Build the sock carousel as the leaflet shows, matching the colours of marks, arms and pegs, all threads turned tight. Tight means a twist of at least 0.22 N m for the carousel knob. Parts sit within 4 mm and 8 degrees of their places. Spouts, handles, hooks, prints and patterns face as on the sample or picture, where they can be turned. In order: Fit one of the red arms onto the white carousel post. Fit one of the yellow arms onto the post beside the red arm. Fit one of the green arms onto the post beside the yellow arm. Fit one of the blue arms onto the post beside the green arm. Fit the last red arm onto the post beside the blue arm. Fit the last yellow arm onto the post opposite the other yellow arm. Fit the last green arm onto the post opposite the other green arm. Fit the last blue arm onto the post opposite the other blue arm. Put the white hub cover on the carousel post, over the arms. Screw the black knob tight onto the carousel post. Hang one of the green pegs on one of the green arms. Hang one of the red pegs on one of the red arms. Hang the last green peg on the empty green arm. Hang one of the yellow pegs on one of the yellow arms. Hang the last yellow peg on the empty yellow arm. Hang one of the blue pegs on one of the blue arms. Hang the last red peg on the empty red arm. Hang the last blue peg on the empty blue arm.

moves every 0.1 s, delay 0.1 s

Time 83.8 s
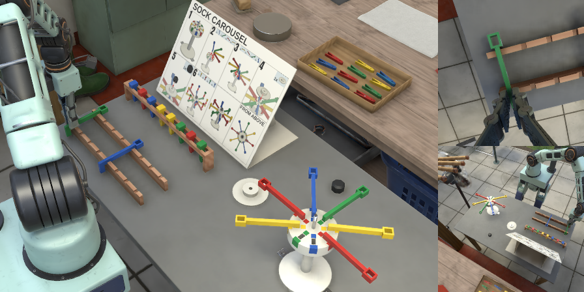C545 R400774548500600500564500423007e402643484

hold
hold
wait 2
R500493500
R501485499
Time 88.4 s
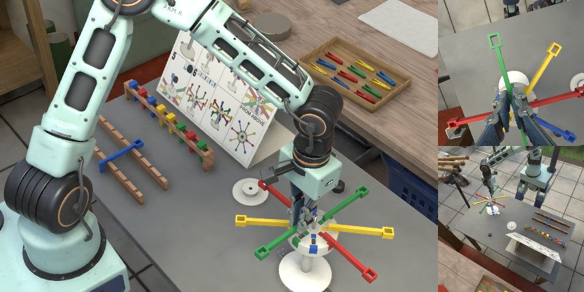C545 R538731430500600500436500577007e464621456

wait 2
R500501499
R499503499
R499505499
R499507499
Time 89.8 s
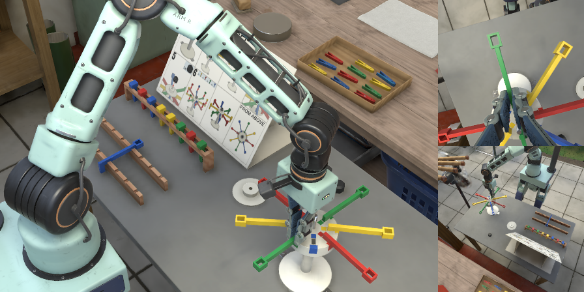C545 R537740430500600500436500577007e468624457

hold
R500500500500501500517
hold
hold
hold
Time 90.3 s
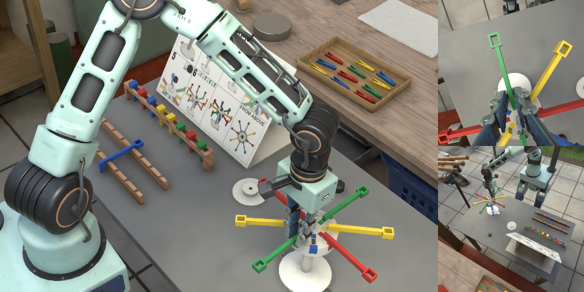C545 R537740430500600500436500577024e468624457

hold
hold
R500497500
R500491500
R497484503500499500500
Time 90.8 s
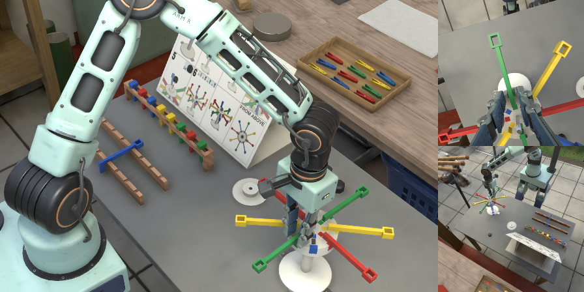C545 R537739430500600500436500577024e468623457

R491478507500498500500
R481479515500494500500
R469487524500488500500
R463498529500480500500
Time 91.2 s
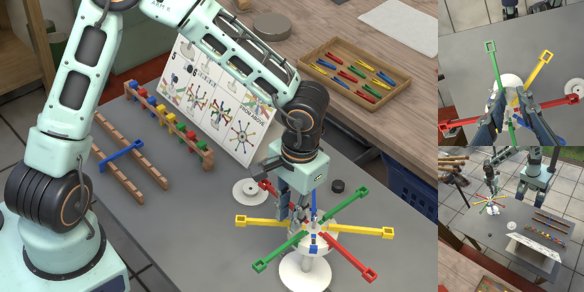C545 R529731436500600500429500571024e456616455

R461505530500473500500e467485491
R463508529500469501500e473488489
R465509528500468501500
R465509527500468501500
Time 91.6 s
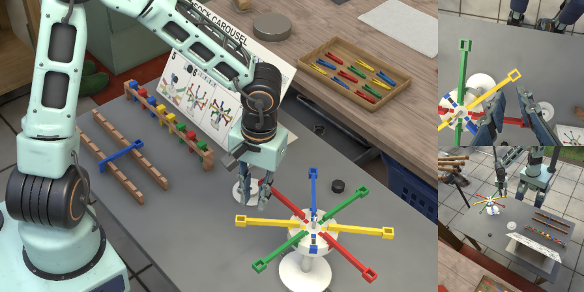C545 R513734449500600500406501533024e443610449

R464509528500467501500
R465508528500468501500
R466508527501469501500
R465509527501468501500
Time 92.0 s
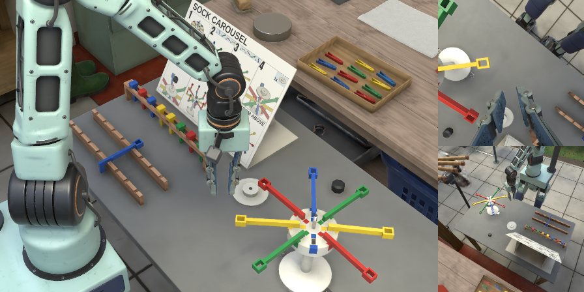C545 R497738461500600500401500483024e436607443

R465509527500468500500
R465508528500467500500
R466508527501468501500
R465509526501468501500
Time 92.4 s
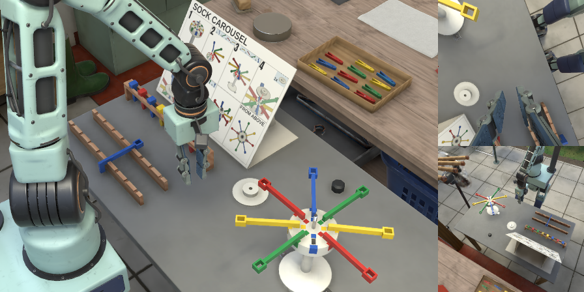C545 R481741473501600499422500438024e433606441

R466509527501469501500
R465508528500468501500
R466508527500468500500
R465509528501467501500
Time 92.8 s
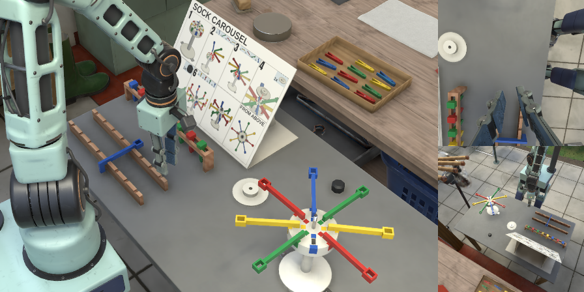C545 R466745485501600499460500408024e429607444

R465509527501468501500
R466508527500469501500
R466508527500468501500
R466509527501468501500
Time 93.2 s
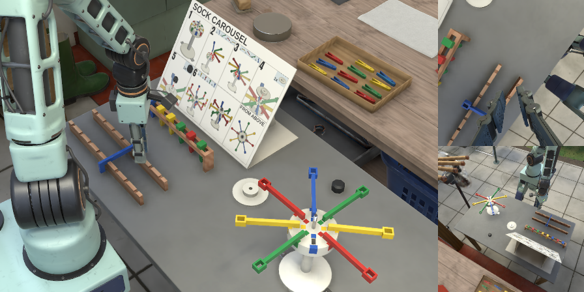C545 R450749497501600499510499400024e425610450

R466510527501468501500e489509517
R466514527500470501500e488512521
R464519529500472501500e490515525
R468525526501478501500
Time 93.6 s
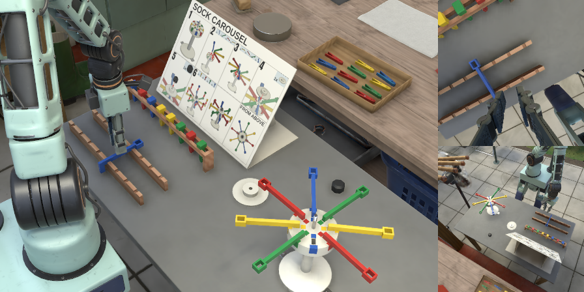C545 R434756509500600499553499415024e420615460

R477531519501486500500
R486529511501493500500
R495521504
R500512500
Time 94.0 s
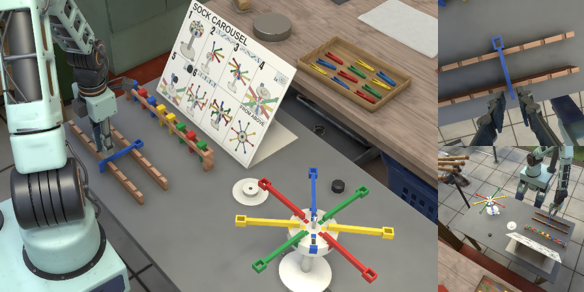C545 R427767515501600500564499424024e418623470

hold
hold
hold
hold
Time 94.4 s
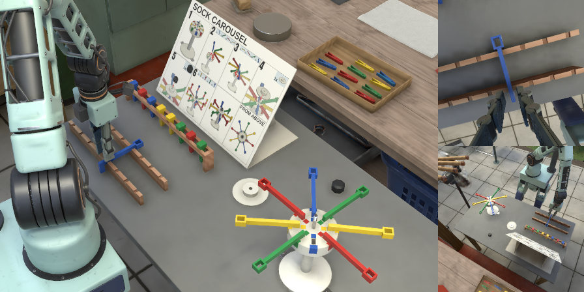C545 R427769515500600500564500423024e418623471

R500503500
R500507500
R500510500
R500510499
